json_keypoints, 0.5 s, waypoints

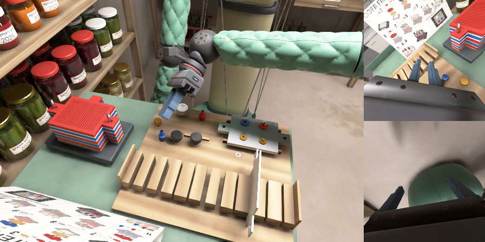R 267 -297 198, -36 34 -87, -87 -46 18, 110. L 729 -46 989, 83 -22 -51, -52 -63 -58, 19. Base. Camera 1115 158 1441, -62 -25 -74, -37 93 -1
{"right": {"points": [309.8, -337.8, 302.7, 323.7, -267.3, 186.7, 210.3, -326.6, 209.9]}, "left": {"points": [629.5, -19.3, 1051.0, 718.7, -58.0, 978.1, 739.3, -33.5, 1000.7]}, "base": [0.0, 0.0, 0.000]}

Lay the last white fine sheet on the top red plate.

{"right": {"points": [309.8, -337.7, 302.9, 323.7, -267.1, 186.9, 210.4, -326.4, 210.1]}, "left": {"points": [692.0, 109.2, 1096.1, 765.2, 83.1, 1002.6, 776.7, 120.0, 1009.5]}}
